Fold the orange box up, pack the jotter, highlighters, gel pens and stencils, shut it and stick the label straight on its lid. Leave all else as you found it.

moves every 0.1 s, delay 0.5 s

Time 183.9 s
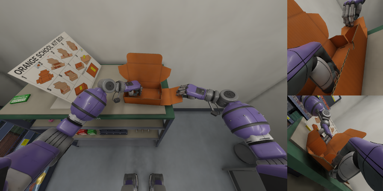C552 R556614344450573547423438514000t515534624i521549625m505548625r488548622e602588249 L496622350528595516418532453000t522456581i517452624m506456575r490460566e425592270 E500552

R466484504496500483500t502513496i500497499r500497498 Li502509496
R465487504496500483500
R465491504497500482500i500499500r501494497
R464494505497500481500 Li501511495
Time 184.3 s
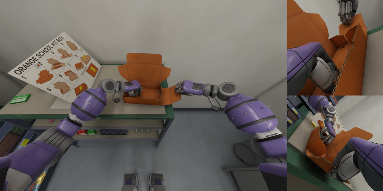C552 R550607344468584544411458516000t515533624i520547624m505547625r488548622e609578254 L496622350528595517418532453000t522456581i517454624m506456575r490460566e425592270 E500552

R464499505496501482500i500501500 Li500509496
R466503505496501483500t504515496i500497499 Li501510495
R468507505497500484500 L497509499i502508496
R471509505498500487500t506516496
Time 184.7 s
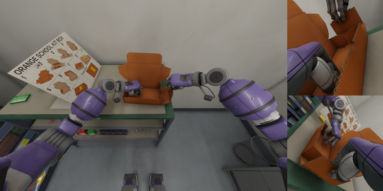C552 R539601345487591540404479517000t514532624i520546624m505547625r487550623e607574263 L496622350528595517418533453000t522456581i519455624m506456575r490460566e425592270 E500552

R475510505499501491500m500496498 Li501507496
R482509504499501495500i500497498 Li498506497
Rt507516496 Li499509496
Rt508517495 Li500505498
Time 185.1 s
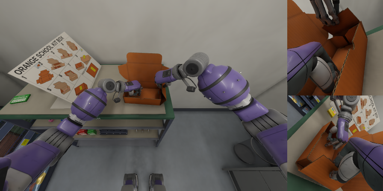C552 R526599346512593536402506518001t513531624i520546624m505548626r487552624e596573280 L496622350528595517418533453000t522456581i518456623m506456575r490460566e425592270 E500552

Ri500499499 Li501504498
Rt509517495 Li501505497
Rt505510498m500498499r501494498 Li500504497
Rt500501500i500500501m500499500r500499500 Li500503498
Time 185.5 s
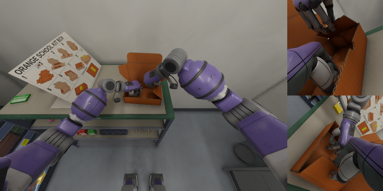C552 R517600347526590534404521518002t512530624i521546624m504548626r487553624e585573289 L496622350528595516418532453000t522456581i519459622m506456575r490460566e425592270 E500552

Rt500499500i500501500m500501500r500501500 Li498500499
R499504503t500499500i500501500m500502500r500501499 Lt500498499i497503498
Rt500498500i500502499m500503499r500503499 Li498498500
Rt501498500i500504500m500503500 Li497497501
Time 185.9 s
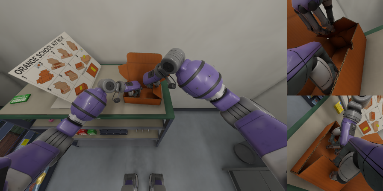C552 R517601347527590533404522518002t512530624i521545623m504548626r487554624e584573289 L496622350528595516418532453000t521458581i519460622m506456575r490460566e425592270 E500552

Rt502494500i500514501m500511500r501509498
Rt504489500i500520502m500518500r501519499
Rt505484499i500522502m500522500r501514498
Rt505487499i500516501r501509499
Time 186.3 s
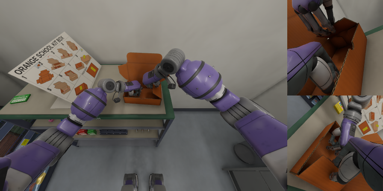C552 R516601347526590534404521518005t511527624i521546623m504549626r486555625e584573289 L496622350528595516418532453000t521456581i519460621m506456575r490460566e425592270 E500552

Rt504491499r500504499 Li498498501
Rt503497500m500502499
Rt502501500r500501499
Rt501503501 Li498499501
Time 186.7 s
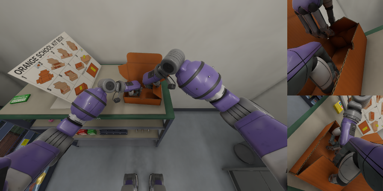C552 R516601347526591534404521518023t512520624i521558624m504559626r487564623e584573289 L496622350528595516418532453000t521456580i519460621m506456575r490460566e425592270 E500552

Rt501504500
Rt500505501
Rt500506500
Rt500506501 Li498499500
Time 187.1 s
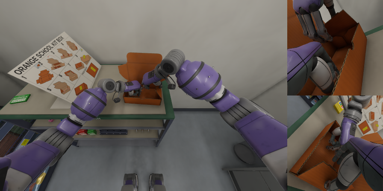C552 R516602347526591533404521518053t516506623i521574625m504575626r487575622e584573289 L496622350528595516418532453000t521456580i519460621m506456575r490460566e425592270 E500552

Rt500506500 Li498498500
Rt499506500 Li498497501
Rt499506500 Li497496501
hold
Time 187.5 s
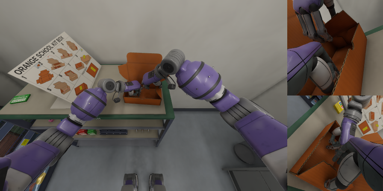C552 R516601347526591533404521518051t516508624i521574625m504574625r488574621e584573289 L496622350528595516418532453000t521456580i519461621m506456575r490460566e425592270 E500552

hold
Rt499505500
hold
Rt498505500 Li498498501
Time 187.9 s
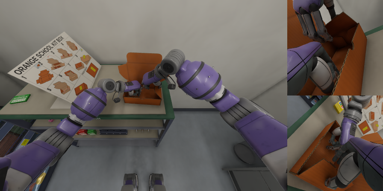C552 R516602347526591533404521518047t516512624i521574625m504574625r488574621e584573289 L496622350528595516418532453000t521456580i519460621m506456575r490460566e425592270 E500552

hold
Li498499501
hold
Rt499503499 Li499500500
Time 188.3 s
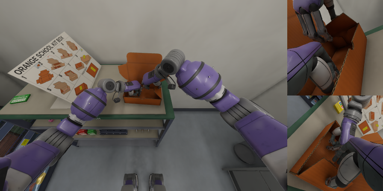C552 R516602347526591533404521518045t516514625i521574625m504574625r488574621e584573289 L496622350528595516418532453000t521456580i519460620m506456575r490460566e425592270 E500552

R499498502
R497493502
R497486501t500502500
R500479500t501501500
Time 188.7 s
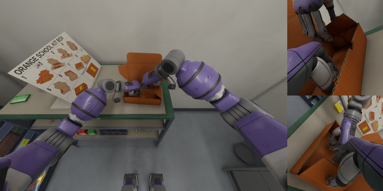C552 R516602347526591533404521518044t515515625i521574625m504574625r488574621e584573289 L496622350528595516418532453000t521456580i519460621m506456575r490460566e425592270 E500552

R505478500498500502500 Li499500500
R512484500493499505500t501500500
R517492500489499509500t501499500 Li499501500
R519495500488500510500
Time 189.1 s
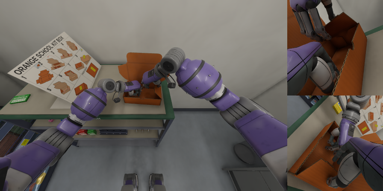C552 R516599347526591534404521518043t514516624i521574625m504574625r488574621e584573289 L496622350528595516418532453000t521456580i519461620m506456575r490460566e425592270 E500552

R519495499488500510500t501499500
R519495499488499510500t500499500
R519495499488499510500
R519495500488500510500t500501500
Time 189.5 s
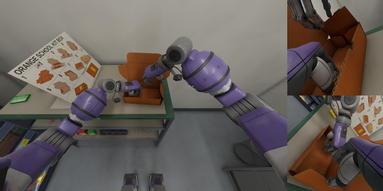C552 R519592347521594528403517516043t515516624i521574625m504574625r488574621e585569291 L496622350528595516418532453000t521456580i519460620m506456575r490460566e425592270 E500552

R528498499490499513500t500503500 Li499500500
R549503497496499519500t500504500 Li499499500
R566512495501500524500t500504500
R570519494503500525500
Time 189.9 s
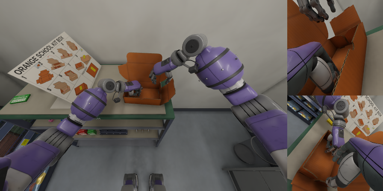C552 R526589345506599512401505513045t515515624i521574625m504574625r488574621e590568288 L496622350528595516418532453000t521456580i519461621m506456575r490460566e425592270 E500552

R563525495503500523500
R551527497502500519500
R536523498501500514500
R516512499
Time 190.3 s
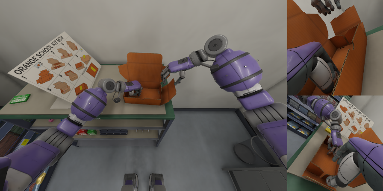C552 R545590343478598503403478512041t515518624i521574625m504574625r488575621e601571277 L496622350528595516418532453000t521456580i519461620m506456575r490460566e425592270 E500552

R503505500500500501500
hold
R499501501 Li499500500
R491506504500500504500 Li499501500
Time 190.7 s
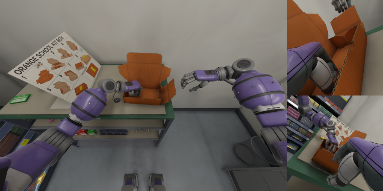C552 R565598341453588506413453511040t515519624i521574625m504574625r488575621e605574268 L496622350528595516418532453000t521456580i519460620m506456575r490460566e425592270 E500552

R472518508501499513500
R461523509502499516500
R468515507501500510500
R475501504
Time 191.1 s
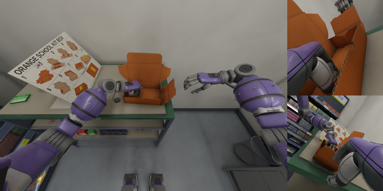C552 R567600341450587507414450511040t515519624i521574625m504574625r488575621e605575267 L496622350528595516418532453000t521456580i519460620m506456575r490460566e425592270 E500552

R473490503 Li499499500
R467487503
R466490504
R468495504e493503503 Li499499501
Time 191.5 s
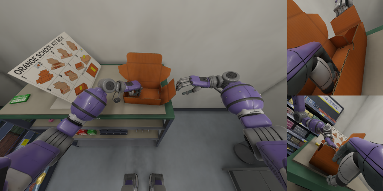C552 R554606343436577508424436509040t515519624i521574625m504574625r488575621e596582270 L496622350528595516418532453000t521456580i519461621m506456575r490460566e425592270 E500552

R469499504
R471502503500500499500
R475505503500500498500
R480508505500500495500i500501501 Li499499500
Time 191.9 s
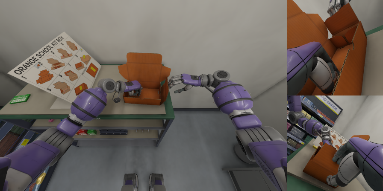C552 R544602344436577508424436509040t515519624i521574625m504574625r488575621e594584270 L496622350528595516418532453000t521456580i519461620m506456575r490460566e425592270 E500552

R486512511499500491500i500502501 Li499499500
R490513512498500488500i500503501 Li498498501
R493513509498500485500 Li498497501
R495513504498500483500 Li498496501
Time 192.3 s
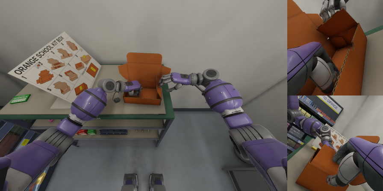C552 R531602346437577508423437509039t515519624i521573625m504574625r488575621e590585271 L496622350528595516418532453000t521456580i519461621m506456575r490460566e425592270 E500552

R495513502498500481500m500500501 Li498497501
R495513502498500481500i500499500 Li498496502
R495512502498500482500
R497510501498500486500
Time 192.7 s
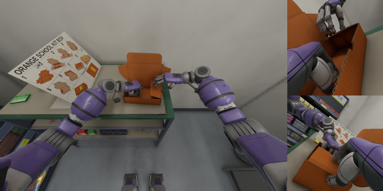C552 R526607349451587506414450510041t515519624i521575626m504574625r488575621e587584277 L496622350528595516418532453000t521456580i519461621m506456575r490460566e425592270 E500552

hold
Rt499501500
Rm500499500 Li497495502
hold
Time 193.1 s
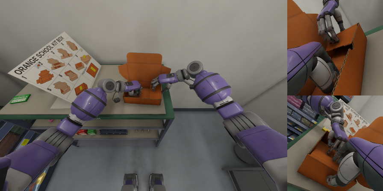C552 R525612349475597503404474511041t515519624i521575626m504575625r488574621e586580281 L496622350528595516418532453000t521456580i519460621m506456575r490460566e425592270 E500552

R500503501499500498500t500508499i500495499m500497499r500496500 Li497494502
R500506501499500494500r500494500
R501509501499500492500t501507499i500495499 Li497493502
R501509501499500492500m500497500r500496500
R502508501499500493500i500496500r500500501
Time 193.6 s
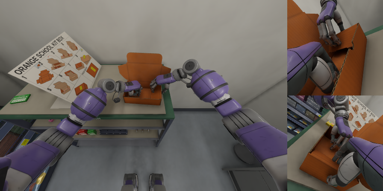C552 R525613349481598503403481511041t515519624i521574626m504575626r488575621e586579282 L496622350528595516418532453000t521456580i519460621m506456575r490460566e425592270 E500552

R502507501499500494500t500504500r500500501
R502507501499500495500t500504500i500497500m500499500r500499500
R503506501499500495500i500497500m500498500r500497499
R503505500499500496500t500504500i500496500m500497500r500497499 Li497495502
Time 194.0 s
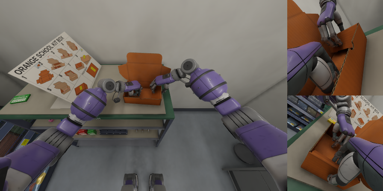C552 R526615349488599502401487512035t515523624i521572625m504573625r488570621e586578283 L496622350528595516418532453000t521456580i519460621m506456575r490460566e425592270 E500552

R503504500t500505499i500495499m500497500r500499500
R503503501t500506499i500494499m500497500 Li497496502
R504503501t500507498i500493498m500496499r500499500 Li498496502
R504503501i500492498 Li498497502
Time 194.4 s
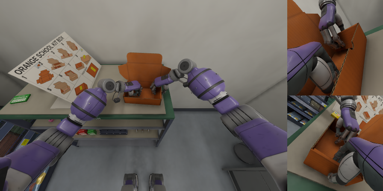C552 R527617349497600501401496512029t515526624i521569625m504571625r488569622e585577285 L496622350528595516418532453000t521456580i519459621m506456575r490460566e425592270 E500552

R504503501t501507498m500495499r500498499 Li498499501
Rt501507498i500491498 Li499499501
Rt501508498m500495499r500498500 Li499499500
Rt501509498i499490498r500498500
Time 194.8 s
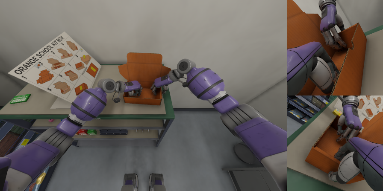C552 R528618349500600500401500512023t515530623i521568625m504569625r488568621e585577285 L496622350528595516418532453000t521456580i518459621m506456575r490460566e425592270 E500552

Rt501510497
R503502501t501511497i499489497m500494498r500497499
Rt501512496i500488497
R503502501t501513496
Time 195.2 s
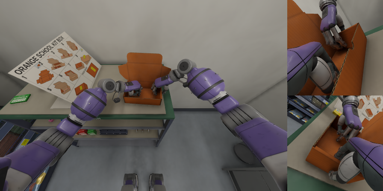C552 R528618349500600500401500512020t516532623i521567625m504568625r488568621e585577285 L496622350528595516418532453000t521456580i519460621m506456575r490460566e425592270 E500552

Rt501514495i500487496m500493498 Li499500501
Rt501515495
Rt502516495i499486496 Li499500500
Rt502517494i499486496r500497499 Li499498500
Li499499500
Rt502519493i500484495m501492497r501496499 Li499500500
